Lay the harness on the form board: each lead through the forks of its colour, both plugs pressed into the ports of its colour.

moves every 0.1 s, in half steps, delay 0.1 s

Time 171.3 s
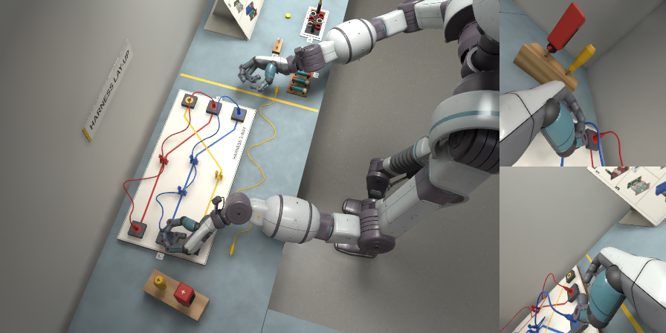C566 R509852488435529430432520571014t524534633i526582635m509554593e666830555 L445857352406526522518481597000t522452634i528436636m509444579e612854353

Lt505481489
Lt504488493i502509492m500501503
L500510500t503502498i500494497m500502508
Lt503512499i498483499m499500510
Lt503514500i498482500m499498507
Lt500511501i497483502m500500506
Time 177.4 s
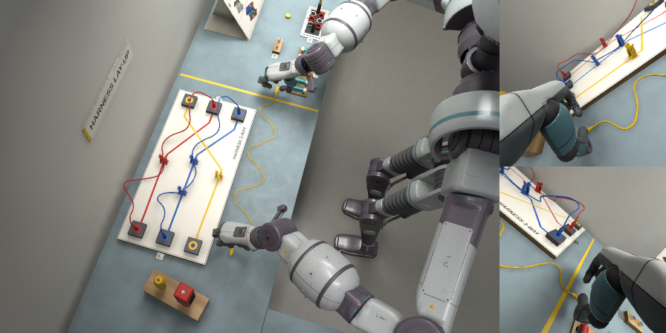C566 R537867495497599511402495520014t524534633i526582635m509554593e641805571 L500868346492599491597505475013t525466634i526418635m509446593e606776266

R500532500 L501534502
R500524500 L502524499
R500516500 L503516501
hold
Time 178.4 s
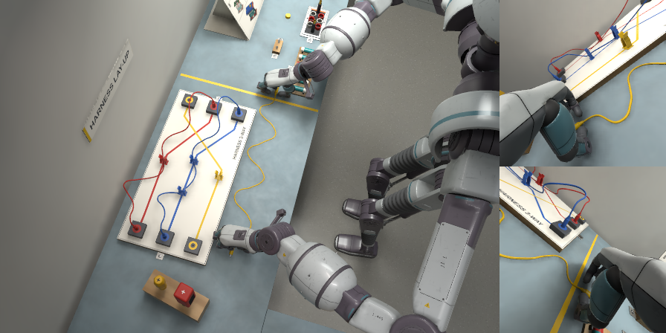C566 R537875495496599511402494521012t524535633i526582635m509554593e642808569 L500875346492599492597506475013t524465633i526418635m509446593e607782268

Rt501505499m500500496 L499504498
Rt501505499i500497499m500500496 Li500505500
Ri500498500m500500496 Li500505500
Ri500498500m500500496 Lt500498500
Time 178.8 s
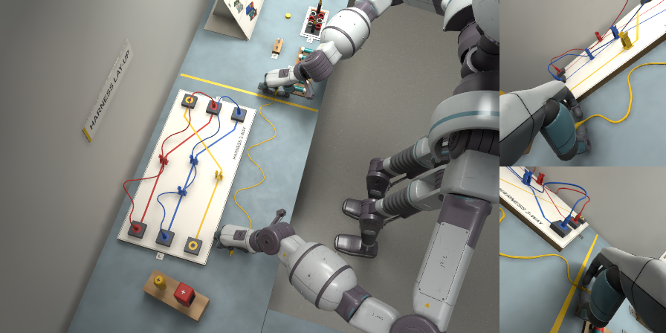C566 R537875495496599511402494521005t524539631i527576633m509554588e642808569 L500876346492599492597506475007t524462633i526423635m509446593e607782268

Rt500502500i500498500m500500496 L500504500t500498500i500505500
Rt500503500i500498500m500500496 Lt500497500
Ri500498500m500500496 Lt500496500i500504500
Rt500503500i500497500m500501497 Li500504501
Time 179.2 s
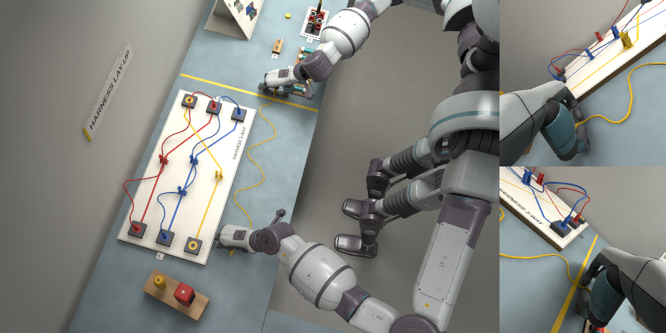C566 R537875495496599512402494521001t524542631i527574633m509554582e642808569 L499876346492599492597506475002t524459633i527428635m509446593e607782268

Lt500496501i500504501
Rt500503500i500498500m500501499 Lt500496500i500504500
Ri500498500m500501499 Lt500496500i500504500
Ri500498500 Lt500500499i500501499
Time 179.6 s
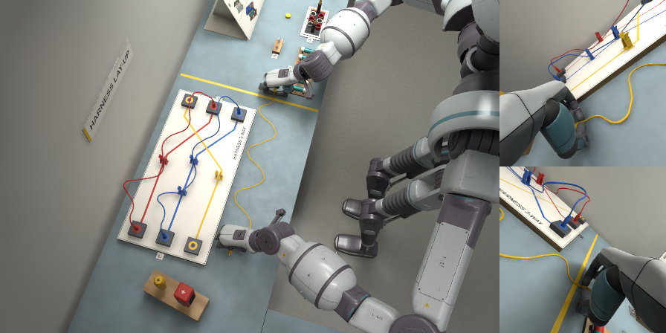C566 R536875495496599512402494521000t524545631i527571633m509555579e642808569 L499875346492599492597506475000t524455634i527432635m509446593e607782268

Rt500502500i500497500 Lt501498498i501503498m500500497
Rt500503500 Lt501496497i501504497m500501496
Li501504499m500500496
Rt501503499i501497499 Lm500500496
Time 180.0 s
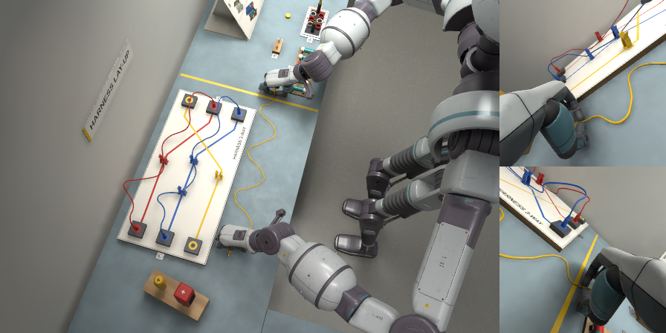C566 R536875495496599512402494521000t524546631i527570633m509556579e642808569 L499876346492599492597506475000t524454632i528432634m509446590e607782268

Rt501503499 Lm500500496
Lt501496499i501504499m500500496
Li500504498m500500496
hold
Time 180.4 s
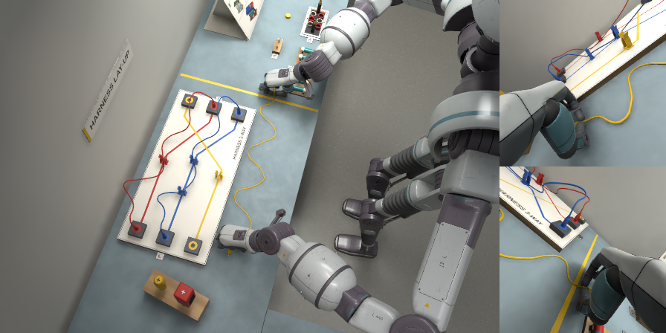C566 R536875495496599512402494521000t524546632i528570633m509556579e642808569 L499876346492599492597506475000t524454632i528433634m509446585e607782268

Li500505498m500500496
hold
hold
Lt501495498m500499498
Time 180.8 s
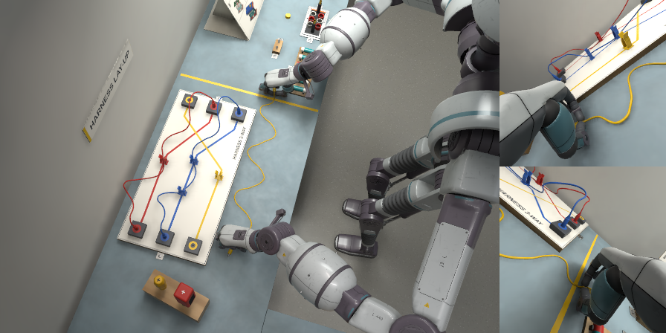C566 R536875495496599512402494521000t524547632i528570633m509556579e642808569 L499876346492599492597506475000t524454633i528433634m509446581e607782268

hold
hold
R500500500t502508497i501493497m500500501 L501500497t502491496i502509496m500500501
R500498500t502514493i502487494m500499502 Lt502485492i503514492m500500502
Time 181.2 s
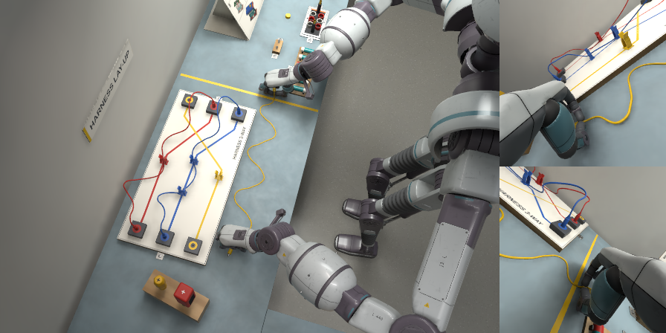C566 R536875495496599512402494521000t524547632i528570633m509556579e642808569 L499876346492599492597506475000t524454633i528433635m509445579e607782268

R500496500t503516491i503485492m500500501 L500496500t502484492i503516491m500500501
R500492500t502513494i502488494m500500499 L500494500t502487494i502513493m500499499
R500490500t502509496i502492496m500501497 L500490500t502491496i502509495m500499498
R500488500t501506498i501494498 L500486500t501493497i500507496
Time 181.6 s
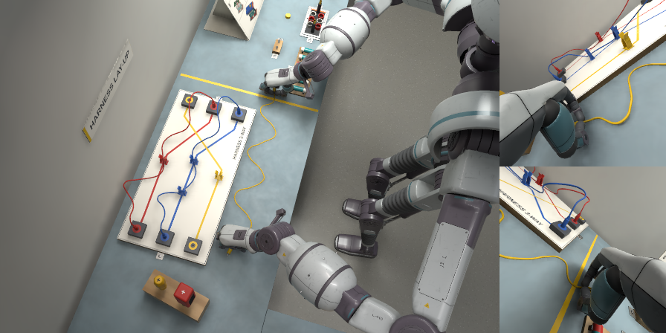C566 R537874495496599512402494521000t524548631i528568634m509556580e642808570 L499875346492599492597506475000t524453632i529434635m509445580e607782268

R500484500m500500499 L500484500t501496499i499505498m500500501
R500480500t501502500i500496499m500499502 L500480500t502497499i500503498m500501503
R503470505t501502500i500497499m500499504 L497470495t502497499m500501505
R508460512499502498500m500499505 L489458488498502501500
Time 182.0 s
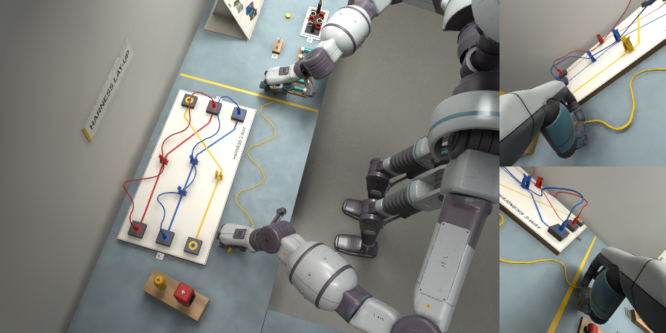C566 R536870495496599512402494521000t524548632i528568635m509555579e642807571 L499871346492599491597506475000t523453633i528433636m509445581e606778267

R519450528499506498500m500499505e515466524 L474448471495504503500i500504498m500500504
R531448543500508500500m500500504e526458534 L464444456492506502500
R538442557500510500500m500500503 L451440440492508502500
R541444562501512497500 L444440435490508503500
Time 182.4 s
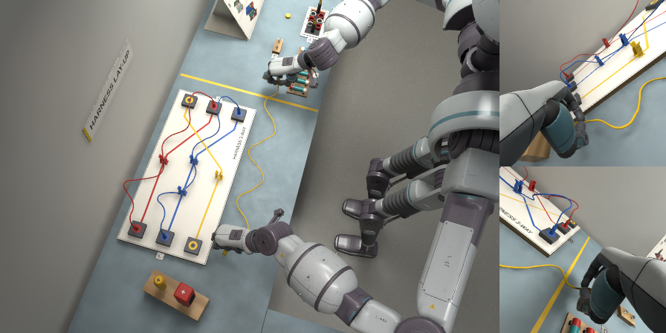C566 R540861500496599512403494524000t524548633i527568635m509554584e645801575 L495862341490599489596506472000t524453633i527433636m509445585e605770265

R526440563500512500500m500500502 L433438440490506503500
R503446559500508500500 L427442454492506502500m500501501
R466454551501506497500 L417452478
R435464545e468478503 L408462496m500500502
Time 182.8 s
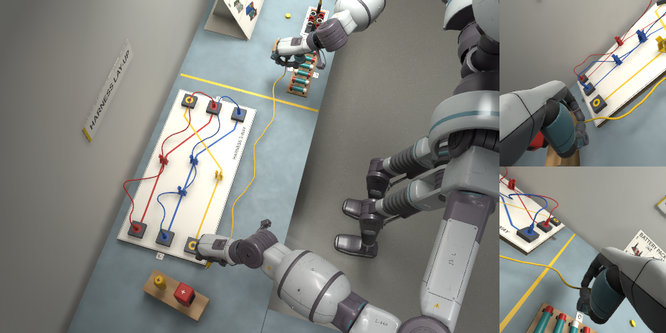C566 R545850513497599512405493531000t524548633i527568635m509555587e653792582 L482850329488598483594506467000t524453633i527433636m509445586e602764264

R422484536t501503499i501496498m500500499e460490496 L409488511498500501500
R427504529500500500500t501504499e466500491 L421506514
R451520519t501505498i501495497m500500498e477510490 L448520513m500500501
R472518512 L472518508
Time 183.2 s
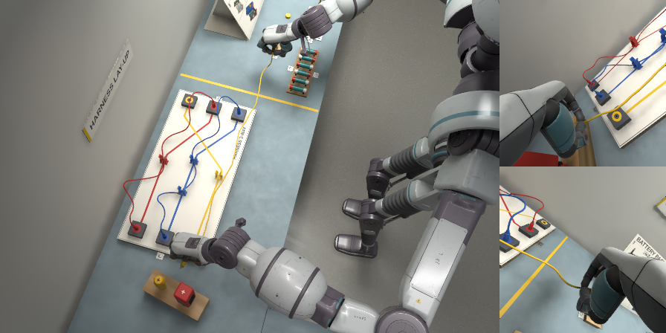C566 R532846520499599512406495533000t524548633i528568636m509555586e646790581 L464846329488598483594505466000t524453633i527433636m509445587e593778272

R491512505t501506498i501494497 L490512503
Rt501506497i501493496
Rt501507497m500500498
Ri502492496m500500497 Lm500500499
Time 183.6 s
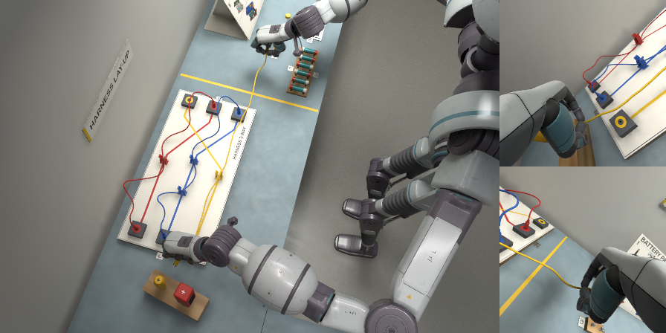C566 R528848522499599512406495532000t524548633i527569636m509555585e644791580 L460848331488598482594506466000t524453633i527433636m509446588e591782275

Rt501508496m500500497
Rm500501497
hold
hold
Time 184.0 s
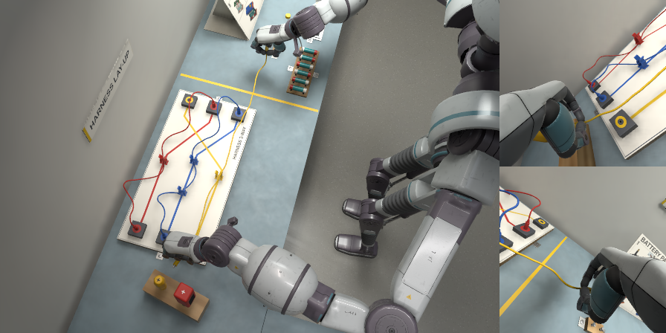C566 R528848522498599512406495532000t524549633i528568636m509555581e644791580 L460848330487598482594506466000t524453633i527433636m509446587e591782275

hold
Ri500491495m500500498
hold
hold
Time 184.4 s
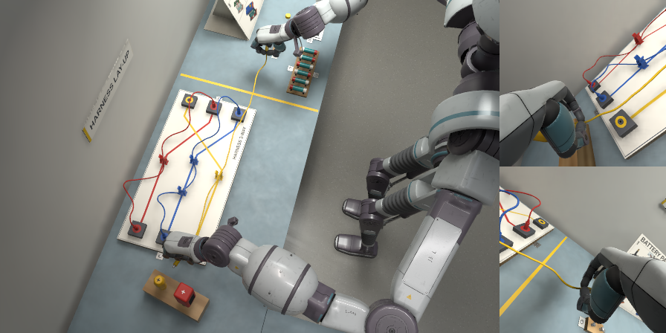C566 R528848522498599512406495532000t524549633i528568636m509556580e644791580 L460848330487598482594506466000t524453633i527433636m509446587e591782275

hold
hold
hold
hold
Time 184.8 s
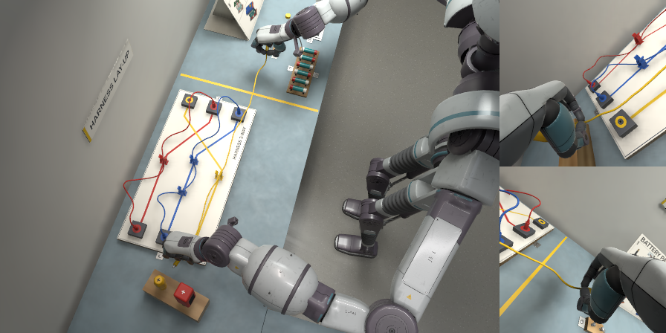C566 R528848522498599512406495532000t524549633i527568636m509556578e644791580 L460848330487598482594506466000t524453633i527433636m509446587e591782275

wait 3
R499510503 L498510501
R496520505 L496522502
R490538507 L493540504
R485546510 L489548506
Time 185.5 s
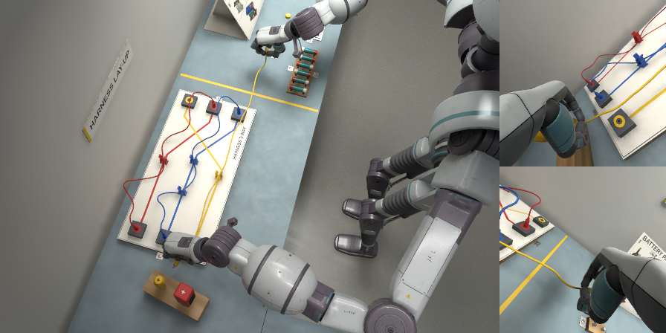C566 R528851523499599512406495532000t524549633i527568636m509556578e644792580 L460851331488598482594506466000t524453633i527433636m509446587e591783276

R487552509 L490554507
R492548506t502510495i502490494 L493550504e494522514
R493542504t502508496i502491495 L495544503
R494536505 L494538501
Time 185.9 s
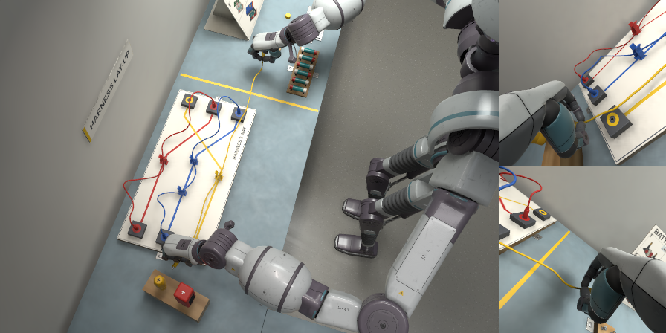C566 R525861524499599512406495532000t524549633i527568636m509556578e644796578 L458861332488598482594506466000t524453633i527433636m509446587e589789279

R495530503 L495530503
R496524502 L494522501
R501514497e500500500 L503514501
R509506495 L510508497t501496498i501505497m500500499
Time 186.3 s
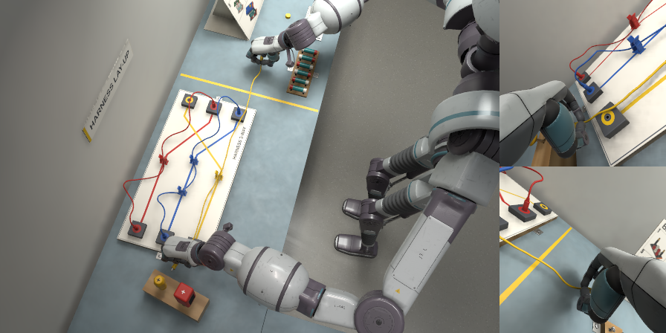C566 R524867525499599512406495532000t524549633i528568636m509556578e644798576 L457867332487598482594506466000t524453633i527433636m509446587e589792282

R513500495501500502500 L513502495
R513500495 L514498497t501494498i501506497m500500497
R505500493 L510494506
R494498489 L504490512t501493497i501507496m500500497
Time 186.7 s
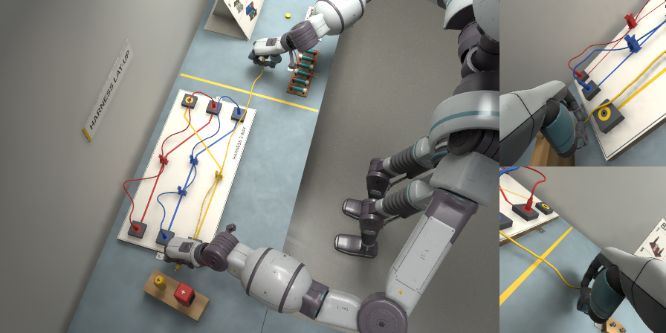C566 R526867524498599512406494532000t524549633i528568636m509556578e645798577 L460867332487598482594506466000t524453633i527433636m509446585e590792280

R488494481497500499500 L498484519
R484486472496500500500 L499476521502498499500m500499498
R482468456492502502500 L503460523505496502500t501496498i501505497
R482452439488502504500 L507448521507494501500t501497499i501504498m500500501
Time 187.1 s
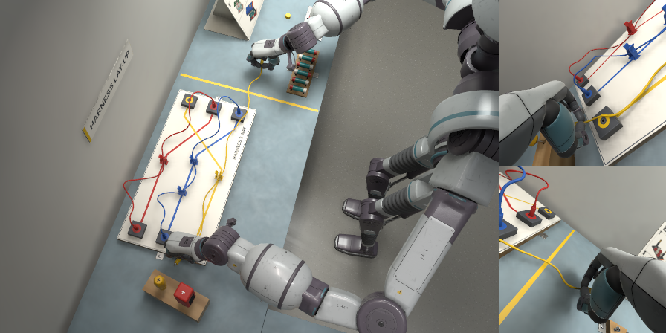C566 R524865519498599510406495533000t524549633i528568636m509556578e643799576 L460863336488598483594506467000t523453633i527433636m509445582e590791281

R483436423482502505500e466504486 L510438524508494503500
R483432419480504506500e463504485 L512436523508492503500m500501503
R481432415480504506500e459506481 L512436523511492503500
R481434415479504504500 L510436524511492503500
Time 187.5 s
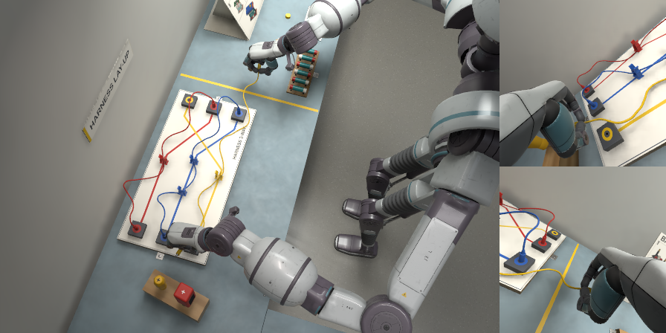C566 R520853503494600498407495536000t524549633i528568636m509556578e636800573 L462851340486598488596510472000t524453633i528433636m509446584e591788278

R480436422479502504500 L509442522513490504500
R480446431481502503500 L510452520515488503500
R480460447484502504500 L511470512521484505500m500500501
R479472459487502505500 L511484508524480508500
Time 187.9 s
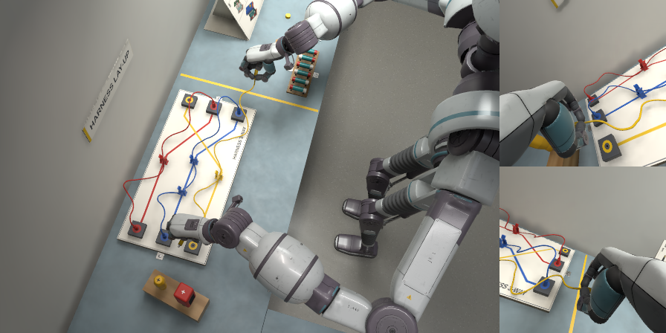C566 R516841487492599485407498538000t524549633i528568636m509556578e628803568 L464840345484599496597515481000t524453633i528433636m509446585e592786276

R480480470487502505500e483506489 L512496505528478510500
R479482473487502505500e484504490 L509498504528476510500
R478484475487502505500 L509500504530476509500e531522495
R477486473486502503500 L509500504530476509500e534530500
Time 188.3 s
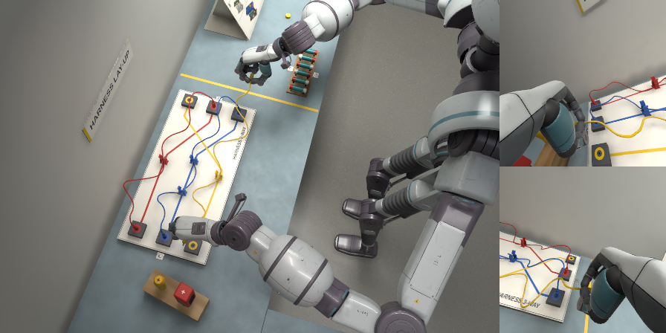C566 R512836480488596476408499539000t524549633i528568636m509556578e624804565 L465838347477597512597523500000t524453633i528433636m509446586e598788274

R479486473488502502500 L509502504530476509500e537540506
R479484473488502504500 L509502504528476510500e540554513
R479484473487502505500 L511504503528476510500e541562519
R480484474487502505500 L511502503528474510500m500500501e542570525
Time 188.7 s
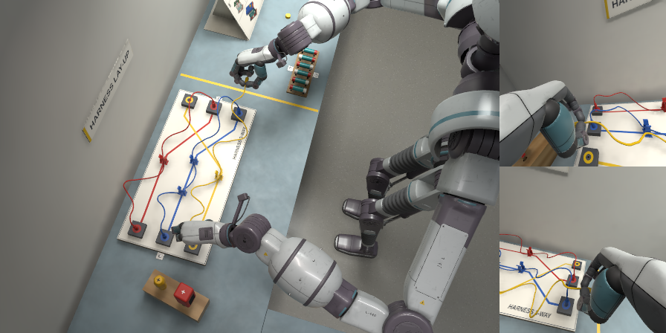C566 R507833475486594468409500541000t524549633i528568636m509556578e621806561 L467838348467591526594527522000t524453633i528433636m509446586e605795275

R479484473488502504500 L510500506528474510500
R479486473488502504500 L510502506530476509500m500500501
R477484473487502505500 L510500506528476510500m500500501
R477484473487502505500 L511502503528476510500
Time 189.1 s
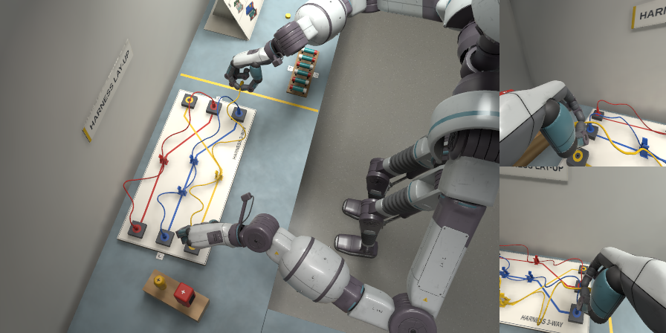C566 R503830469483590460409502542000t524549633i528568636m509556578e618808558 L468838349456581538586527544000t524453633i528433636m509446587e614810281

R477488478486502503500 L511506503528474510500m500500501
R475488482486504503500 L511508499530474509500
R469494493484504504500 L510512488530476509500
R463498503483504506500 L510518477528476510500
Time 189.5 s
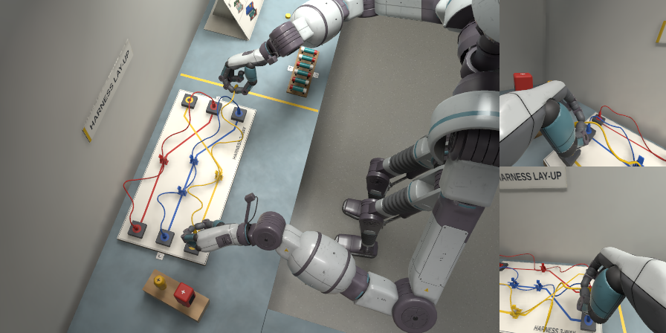C566 R498827464481585451410504543000t524549633i528568636m509556578e616811554 L470838350444570544575521563000t524453633i528433636m509446588e623826293

R458504515480504506500t501509496 L510524468528474510500e551562568
R457506518479504507500 L511524465528474510500e549558574
R456508518479504507500t502511494i502489493 L510524463528476510500e547556577
R456508518479504507500t502513493i502487492 L510526463528476510500e540556583
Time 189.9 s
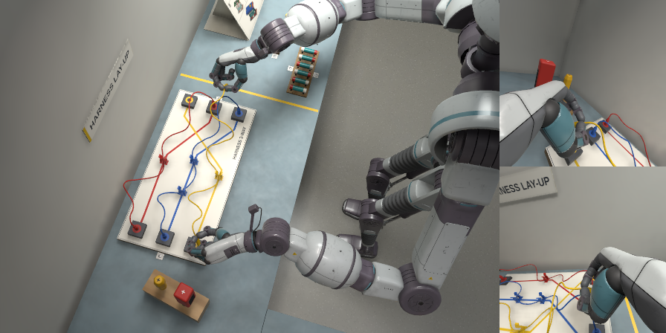C566 R489827466477577441411507545000t524549633i528568636m509556578e617813552 L472842343431556546562512578000t523453633i528433636m509446588e633839307

R456508518479504507500t502512494 L510526463530474509500e535552585
R454506519479504507500t502510495i502489494 L508524464531474511500e531546590
R454504519479504507500t502511495 L508522464528474510500e525542593
R456510518479504507500t502509496i502490495 L511526465528474510500e520538595
